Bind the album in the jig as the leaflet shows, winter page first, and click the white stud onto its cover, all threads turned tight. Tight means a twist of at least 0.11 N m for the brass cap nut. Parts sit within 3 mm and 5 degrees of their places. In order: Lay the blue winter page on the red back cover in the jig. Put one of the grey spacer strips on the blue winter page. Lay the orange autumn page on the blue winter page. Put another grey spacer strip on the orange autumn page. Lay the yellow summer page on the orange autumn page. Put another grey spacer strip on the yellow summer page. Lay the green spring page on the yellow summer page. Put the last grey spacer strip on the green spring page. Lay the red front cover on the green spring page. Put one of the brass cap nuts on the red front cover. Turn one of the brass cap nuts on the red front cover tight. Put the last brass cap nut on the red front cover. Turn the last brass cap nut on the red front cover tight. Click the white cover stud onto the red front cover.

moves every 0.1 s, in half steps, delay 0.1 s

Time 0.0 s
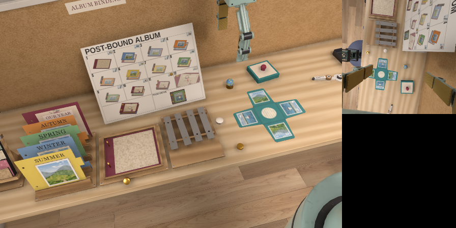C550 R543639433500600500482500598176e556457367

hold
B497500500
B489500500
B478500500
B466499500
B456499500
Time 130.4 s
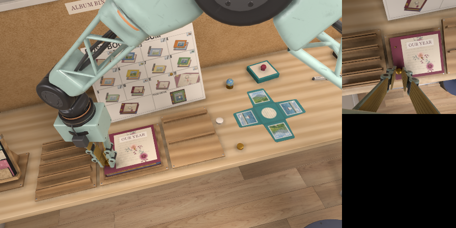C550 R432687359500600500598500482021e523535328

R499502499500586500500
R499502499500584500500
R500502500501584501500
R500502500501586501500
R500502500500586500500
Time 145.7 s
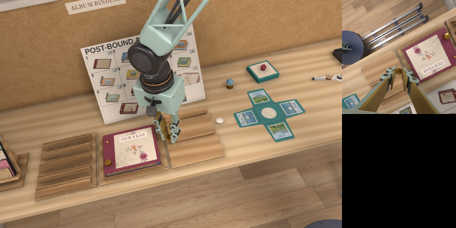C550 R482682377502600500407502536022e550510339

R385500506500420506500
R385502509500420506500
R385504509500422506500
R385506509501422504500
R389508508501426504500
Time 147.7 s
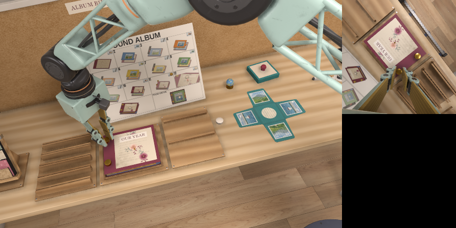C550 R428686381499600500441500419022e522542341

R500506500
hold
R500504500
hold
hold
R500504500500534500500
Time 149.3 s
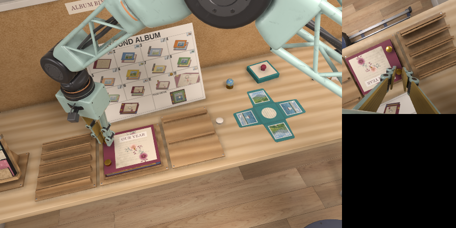C550 R427686381500600500410500543022e522543341

R500504500501584501500
R500504500500584500500
R500504500500584500500
R501504501500584500500
R501504501500584500500
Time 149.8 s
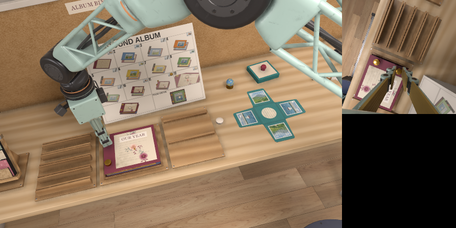C550 R427686381500600500465500594022e522543341

R501504501500584500500
R501504501500584500500
R501504501500584500500
R503504500500584500500
R503504500500584500500
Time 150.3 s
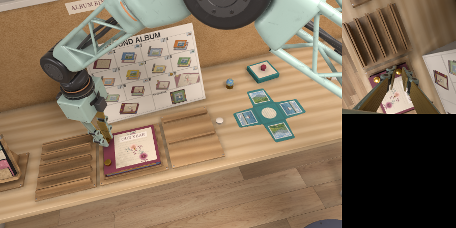C550 R427686381500600500540500592022e521543341

R503504500500584500500
R503504500500584500500
R501502499500584500500
R501502499500582500500
R501502499500582500500
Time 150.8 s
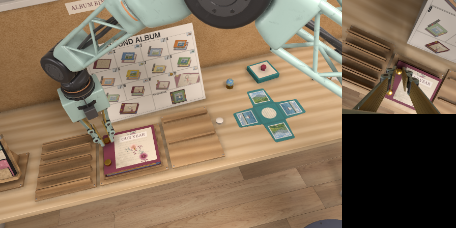C550 R427686381500600501592500538022e522543341

R503502500500584500500
R501502499500584500500
R501502499500582500500
R501502499500582500500
R501502499501582501500
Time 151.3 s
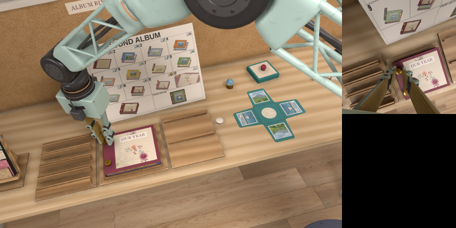C550 R428686381500600501593500464022e522543341

R501502499501584501500
R500502500500584503500
R500502500499582501500
R500502500499582501500
R499502499500582500500
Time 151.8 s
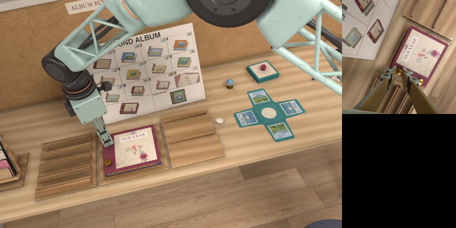C550 R428687381500600500542500409022e522543341

R499502499500584500500
R499502499500578500500
R500502500500548500500
R499502501500518500500
hold
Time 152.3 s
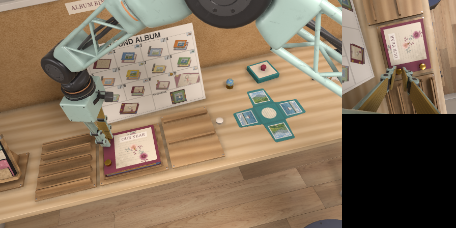C550 R428687381500600501483501401022e522543341

hold
R500500500500500500500
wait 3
R500502500500494500510
R499502501500486500509
R499502501500458500500
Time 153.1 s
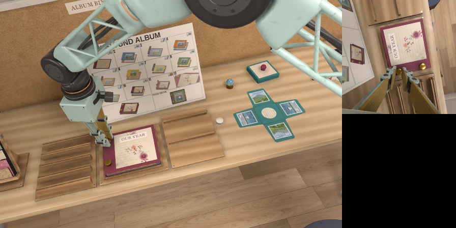C550 R428687381500600501485501401022e522543341

R499502501500432500500
R500500500500418500500
R500500500500416500500
R500500500500416500500
R500500500500416500500
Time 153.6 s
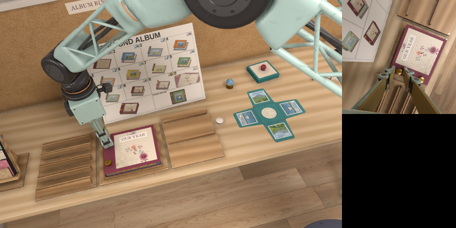C550 R428687381500600501548501412031e522543341

R499500501500416500500
R499500501500416500500
R500500500499416499500
R500500500499416499500
R500500500500416500500
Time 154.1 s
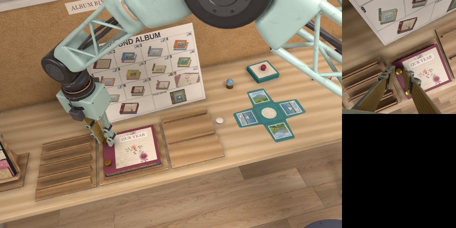C550 R428687381500600500596500471031e522543341

R500500500500416500500
R500500500500416500500
R499500501500418500500
R500500500500416500500
R500500500500416500500
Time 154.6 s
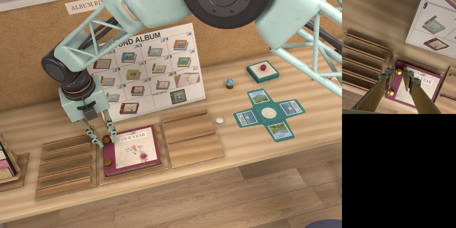C550 R428687381500600500589500546031e522543341

R499500499501416499500
R499500499501416499500
R499500499500416500500
R501502501500416500500
R503500500500418500500
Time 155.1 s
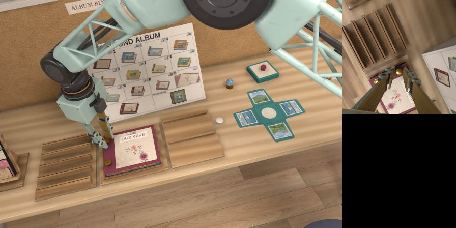C550 R427687381500600501531500595031e521543341

R501500499500418500500
R500500500500416500500
R500500500500416500500
R500500500500416500500
R500498500501416499500
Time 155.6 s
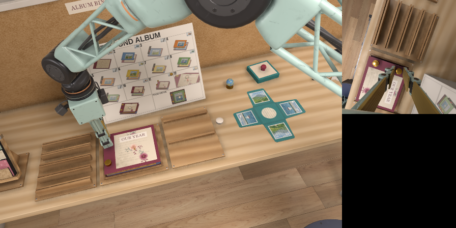C550 R428687381500600500456499590031e522543341

R500500500501416499500
R500500500500416500500
R500500500499416499500
R500500500499416499500
R500500500500418500500
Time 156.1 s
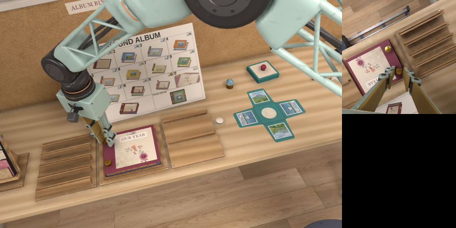C550 R428687381500600500406500533031e522543341

R501500501500416500500
R500500500500416500500
R500502500500422500469
R500500500500448500500
hold
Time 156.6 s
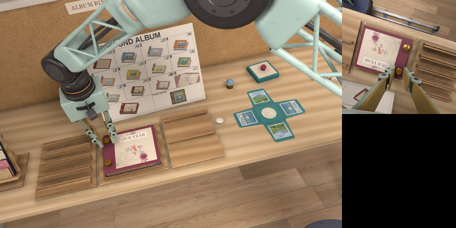C550 R428687381500600500408500461031e522543341

R500500500500526500500
R500500500500566500500
R500500500500584500500
R500500500500586500500
R500500500500586500500
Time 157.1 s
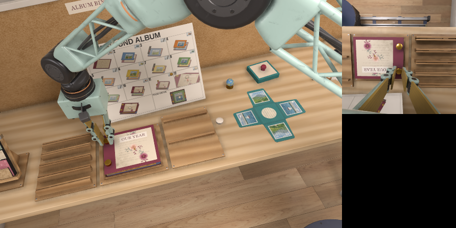C550 R428687381500600500400500502021e522543341

R500500500500586500500
R500500500501584501500
R500500500501584501500
R500500500500586500500
R500502500500586500500
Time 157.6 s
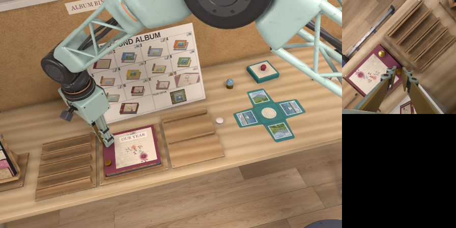C550 R428687381500600501431500572021e522543341

R500502500500586500500
R500502500500584500500
R500502500500584503500
R500502500500584503500
R500502500500586500500
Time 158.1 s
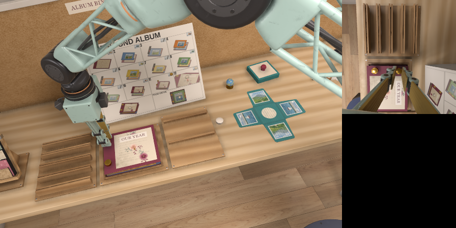C550 R428687381500600501502499600021e522543341

R500502500499586499500
R500502500500584500500
R500502500501584501500
R500502500500584500500
R500502500500586500500
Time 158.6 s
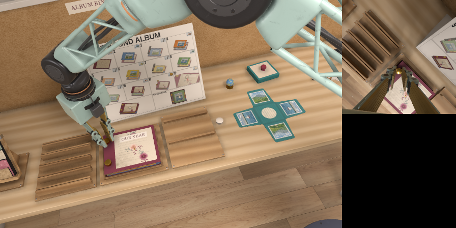C550 R428687381500600501572499569020e522543341

R500502500500586500500
R500502500499586501500
R500502500499584501500
R500502500500584500500
R500502500500584500500
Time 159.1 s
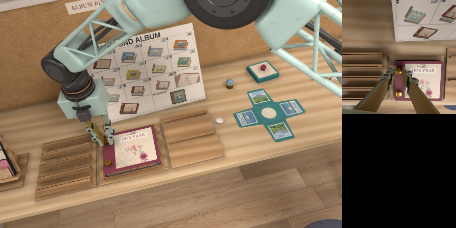C550 R428687381500600500600500498020e522543341

R500502500501586501500
R501502501501586501500
R500502500500584500500
R500502500499584501500
R500502500500586503500
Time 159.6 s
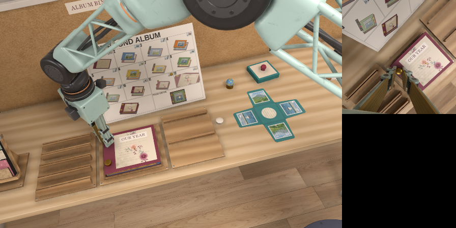C550 R428687381501600501569500428020e521543341

R501502501501586501500
R500502500500584500500
R500502500500584500500
R500502500500580500500
R500502500500550500500
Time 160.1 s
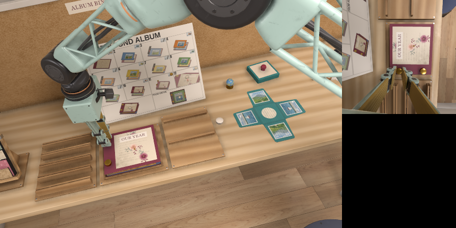C550 R428687381500600501498501400020e522543341

R500502500500518500500
hold
hold
R500502500500496500510
R500502500500486500500
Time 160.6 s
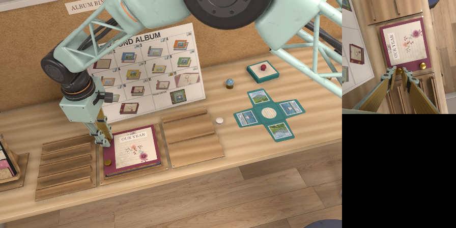C550 R428687381500600501483501401020e521543341

R500502500500458500500
R500500500500432500500
R500498500500418500500
R500498500500416500500
R500500500500416500500
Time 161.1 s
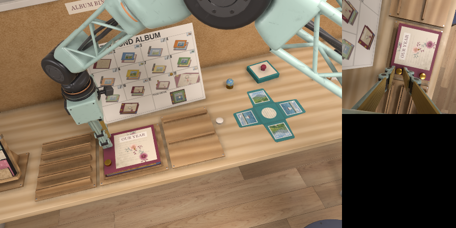C550 R428687381500600501533501406031e522543341

R500500500500416500500
R500500500500416500500
R500498500500416500500
R500500500500416500500
R500500500500416497500
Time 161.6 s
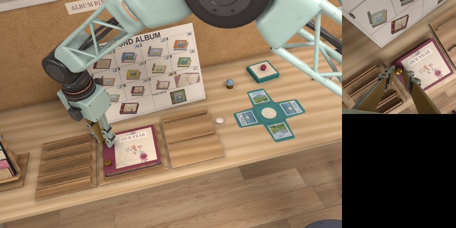C550 R428687381499600500590501456031e522543341

R500500500500416497500
R500500500500416500500
R501500501500416500500
R500500500500416500500
R500500500500416500500
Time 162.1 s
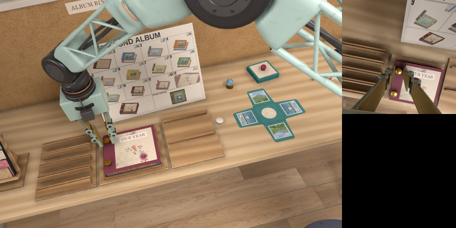C550 R428687381500600501595500532031e522543341

R500500500500416500500
R500500500500418500500
R500500500500418500500
R500498500500416500500
R500498500501416499500
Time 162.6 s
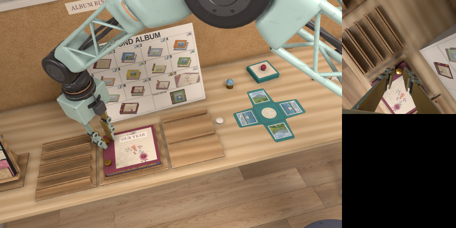C550 R428687381500600500546500589031e522543341

R500500500501416499500
R500500500500416500500
R500500500500416500500
R500500500500416500500
R500500500500416500500
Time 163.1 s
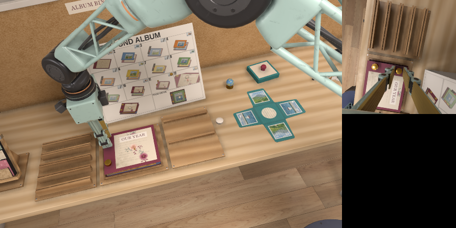C550 R428687381500600501470499595031e522543341

R500500500499416499500
R500500500501416499500
R499500501501416499500
R500500500500418500500
R500500500500418500500
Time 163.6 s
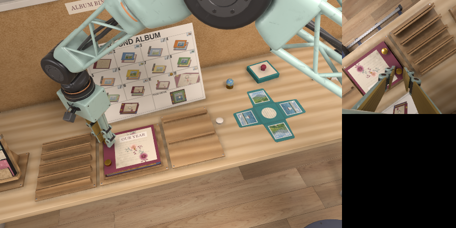C550 R428687381500600501412500547031e522543341

R500500500500416500500
R500498500500416500500
R500500500500416500500
R500500500500422500469
R500500500500446500500
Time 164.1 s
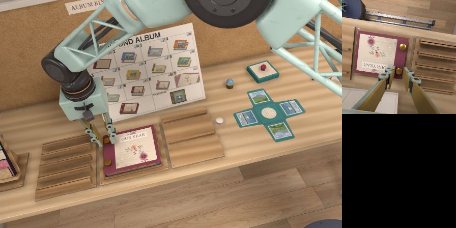C550 R428687381500600501404500473031e522543341

R500500500500480500500
R500500500500528500500
R500500500500566500500
R500500500500582500500
R500500500500586500500
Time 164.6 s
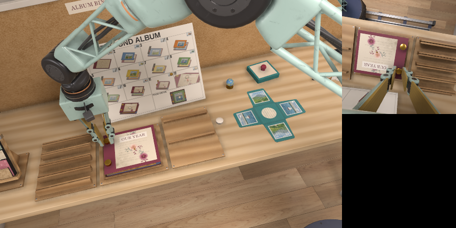C550 R428687381500600501401500486021e522543341

R500500500500586500500
R500500500500586500500
R500500500500584500500
R500500500500584500500
R500500500500586500500
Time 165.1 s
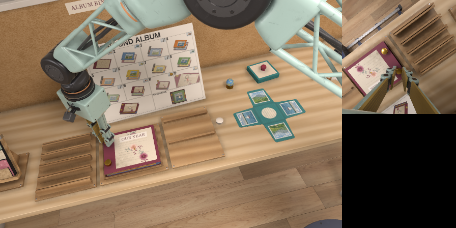C550 R428687381500600501420500561021e521543341

R500500500500586500500
R500500500501584501500
R500500500501584501500
R500500500501586501500
R500500500500586500500
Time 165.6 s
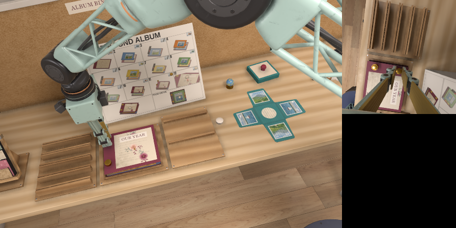C550 R428687381500600501487499599021e522543341

R500500500500584500500
R500500500500584500500
R500500500500584500500
R500500500501586501500
R500500500501586501500
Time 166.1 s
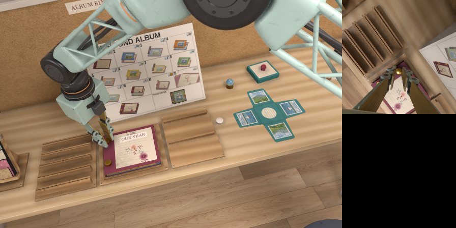C550 R428687381501600500561499580021e521543341

R500500500499584501500
R500500500499584501500
R500502500499586501500
R500502500501586501500
R500502500500584500500
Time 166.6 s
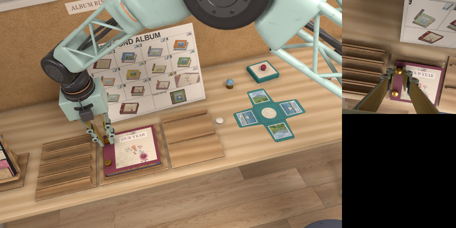C550 R428687381500600500599500513021e521543341

R500502500500584500500
R501502501500584503500
R500502500500586503500
R500502500500586500500
R500502500500584500500
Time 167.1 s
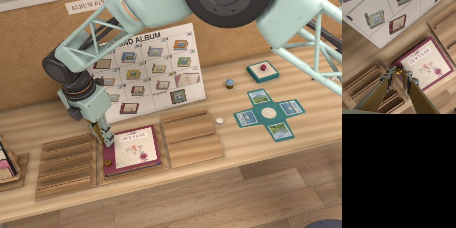C550 R428687381499600500579501439021e522543341

R500502500500584500500
R500502500500586500500
R500502500500586500500
R500502500500586500500
R500502500501578501500
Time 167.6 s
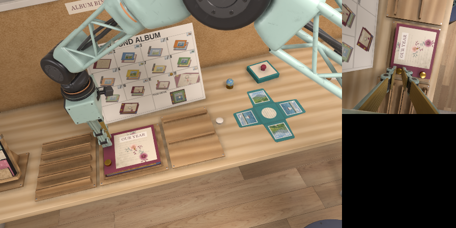C550 R428687381500600501513500401021e521543341

R500502500500550500500
hold
hold
hold
R500502500500496500510
R500502500500486500500
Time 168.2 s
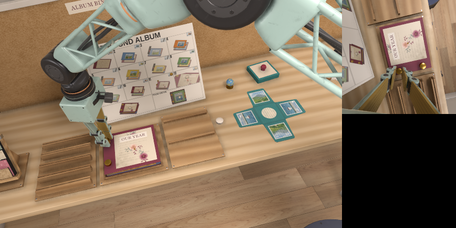C550 R428687381500600500483500402021e521543341

R500502500500458500500
R500500500500432500500
R500498500500418500500
R500498500500414500500
R500500500500416500500
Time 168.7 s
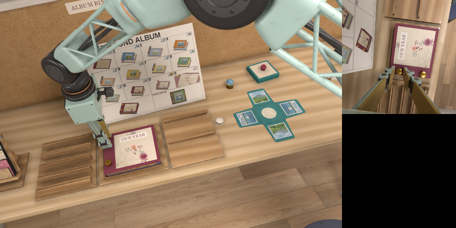C550 R428687381500600501526501403031e521543341

R500500500500416500500
R500500500500416500500
R500500500500416500500
R500498500500416500500
R500498500501416499500
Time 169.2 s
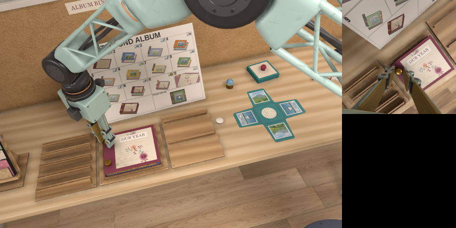C550 R428687381500600501586501449031e522543341

R500500500501416499500
R500500500499416499500
R501500501499418499500
R500500500500418500500
R499500499500416500500
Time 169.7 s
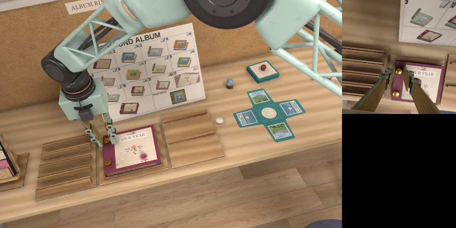C550 R428687381500600500597500524031e522543341

R500500500500416500500
R500500500500416500500
R500500500500416500500
R500500500501416499500
R500500500501416499500
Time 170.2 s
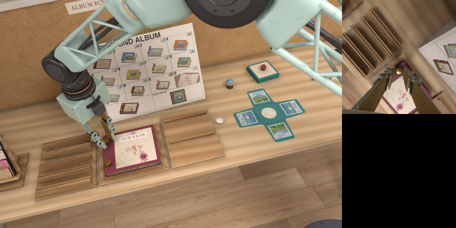C550 R428687381500600500552500585031e522543341

R500500500500416500500
R499500501500416500500
R500500500500416500500
R500498500500418500500
R501500501500418500500
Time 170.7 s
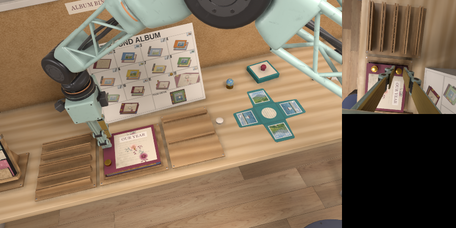C550 R428687381500600501478499597031e522543341

R500500500500416500500
R500500500501416499500
R500498500501416499500
R500500500499416499500
R500500500499416499500
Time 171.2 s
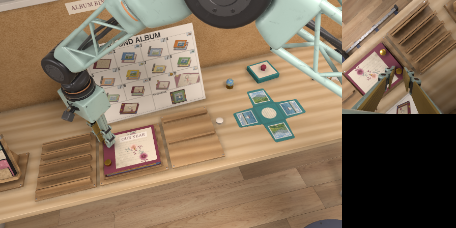C550 R428687381500600501416499554031e522543341

R500500500500416500500
R500500500500418500500
R500500500500416500500
R500502500500422500469
R500500500500448500500
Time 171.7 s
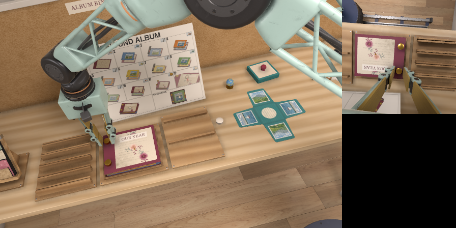C550 R428687381500600500402500480031e522543341

R500500500
R500500500500526500500
R500500500500566500500
R500500500500584500500
R500500500501586501500
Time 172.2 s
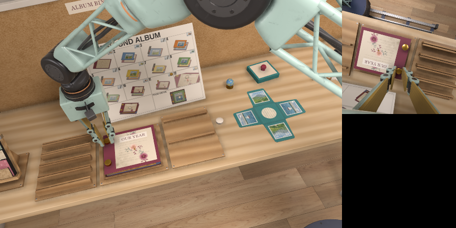C550 R428687381500600500402500479022e521543341

R500500500500586500500
R500500500500586500500
R500500500499586501500
R500500500501584501500
R500500500501584501500
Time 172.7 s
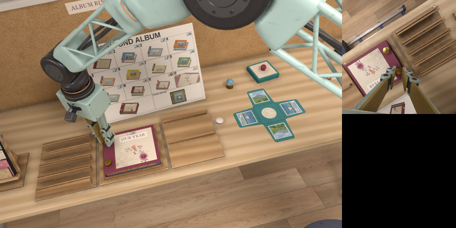C550 R428687381500600500416500555022e521543341

R500500500501584501500
R500500500500586500500
R500500500500586500500
R500500500501584501500
R500500500501584501500
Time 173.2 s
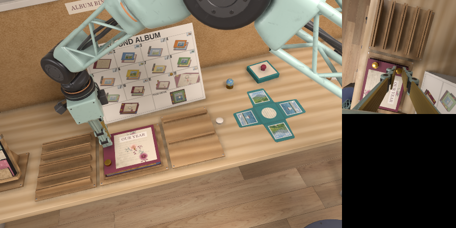C550 R428687381501600500479500598022e521543341

R500500500500586500500
R500500500500586500500
R500500500500584500500
R500500500500584500500
R500500500500584500500
